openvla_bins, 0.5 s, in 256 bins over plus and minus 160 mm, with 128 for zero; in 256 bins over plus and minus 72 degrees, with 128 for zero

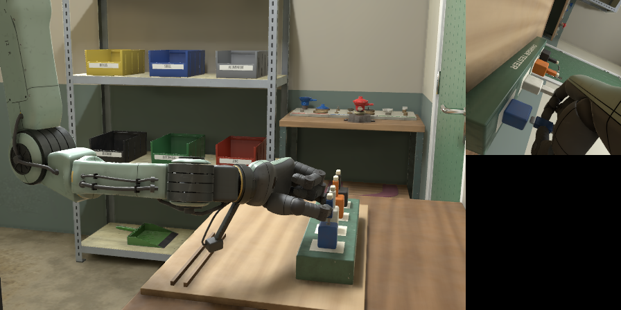R 174 89 956, 95 28 -12, 20 -28 94, 4, tips 22 39 128, 25 70 131, 8 54 76, -14 51 67. Base. Camera 1201, 1 -98 -20

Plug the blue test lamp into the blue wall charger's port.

128 135 130 129 127 128 0 128 128 128 128 128 128 128 128 128 128 128 128 128 128 128
